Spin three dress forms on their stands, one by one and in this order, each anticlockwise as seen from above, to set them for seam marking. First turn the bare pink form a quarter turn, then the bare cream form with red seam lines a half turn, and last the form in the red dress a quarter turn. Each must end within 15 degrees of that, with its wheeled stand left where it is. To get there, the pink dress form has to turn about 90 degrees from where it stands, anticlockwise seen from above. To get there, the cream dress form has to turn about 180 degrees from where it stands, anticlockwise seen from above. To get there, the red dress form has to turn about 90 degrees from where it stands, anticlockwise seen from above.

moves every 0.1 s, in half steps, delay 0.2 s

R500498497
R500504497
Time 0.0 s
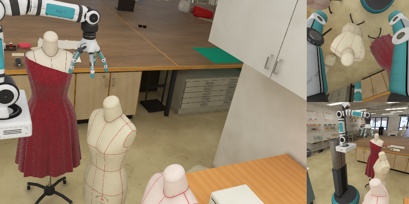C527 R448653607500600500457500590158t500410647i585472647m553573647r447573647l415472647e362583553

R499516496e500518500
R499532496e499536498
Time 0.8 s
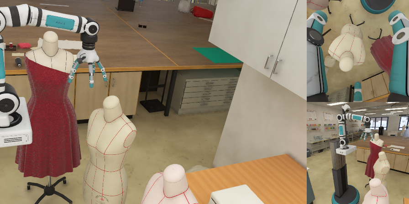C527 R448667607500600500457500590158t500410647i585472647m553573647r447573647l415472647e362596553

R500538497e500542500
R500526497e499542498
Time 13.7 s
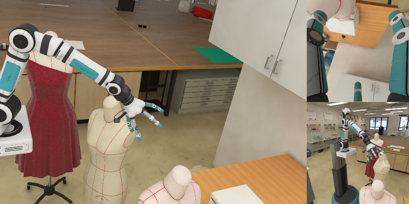C527 R526694570566575509533461586158t500410647i586472647m553573647r447573647l414472647e390608558

R452488571507526503500
R452490574507526503500
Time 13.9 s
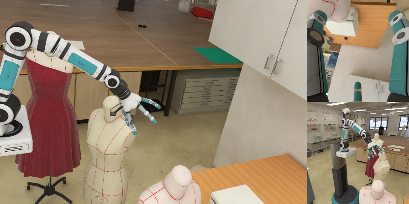C527 R522693576565576507539459583158t500410647i586472647m553573647r447573647l414472647e388608559

R449492581510528503500
R447494587510530503500
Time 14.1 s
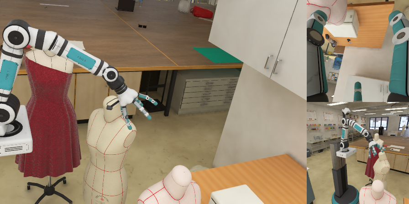C527 R516691586565576501548458577158t500410647i586472647m553573647r447573647l414472647e383607561

R445494591510530503500
R444498594511532502500
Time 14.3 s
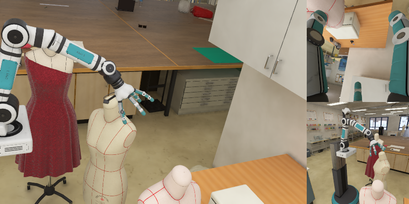C527 R511691595564577497556456570158t500410647i586472647m553573647r447573647l414472647e382607562

R443502595510532500500
R444504594510532500500
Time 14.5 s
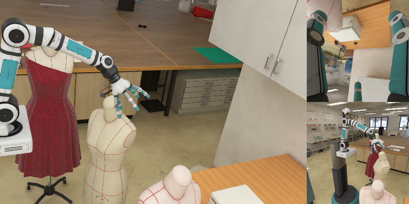C527 R505690605563577492564454562158t500410647i586472647m553573647r447573647l414472647e382607564

R446506596510532500500
R447508594510532500500
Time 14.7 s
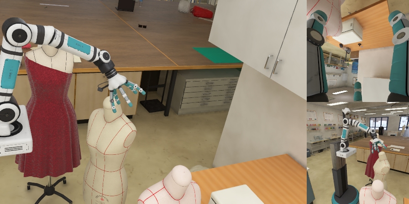C527 R501691613562577488569453554158t500410647i586472647m553573647r447573647l414472647e382607566

R447512594510530500500
R447516594510530500500
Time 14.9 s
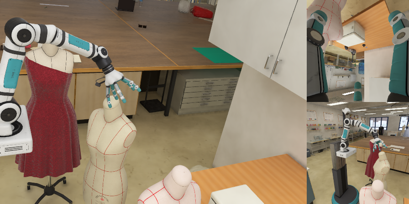C527 R493691626560578482576450541158t500410647i586472647m553573647r447573647l414472647e385609573

R449520593510532500500
R450524592510532500500
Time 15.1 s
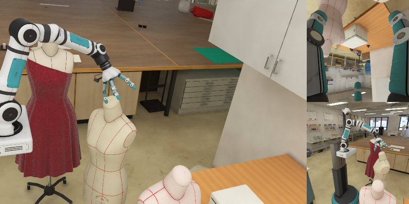C527 R489693634559578479580449533158t500410647i586472647m553573647r447573647l414472647e387610576

R452530591509532499500
R452536588509530499500
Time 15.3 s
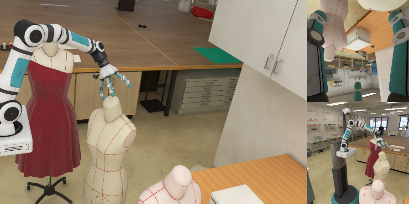C527 R484695644556579475583448522158t500410647i586472647m553573647r447573647l414472647e389613583

R458542579509528499500
R467544563507524500500
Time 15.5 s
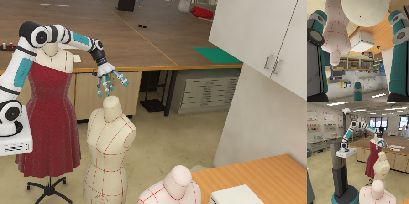C527 R479698654553580471584447510158t500410647i586472647m553573647r447573647l414472647e391616591

R475542545506520498500
R486534525504514499500
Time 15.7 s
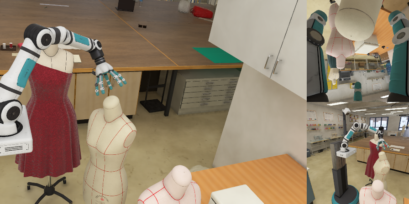C527 R473704665550580467584447497158t500410647i586472647m553573647r447573647l414472647e394623603

R492522513503508500500
hold
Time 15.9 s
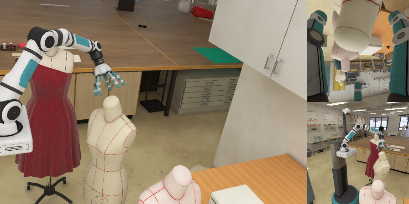C527 R471709670548581465584446490158t500410647i586472647m553573647r447573647l414472647e395627606

R499500498
R499498496502500499500
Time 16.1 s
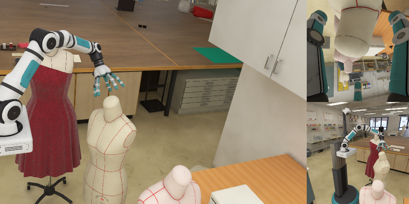C527 R470711671547581464584446488158t500410647i586472647m553573647r447573647l414472647e395628608

hold
hold
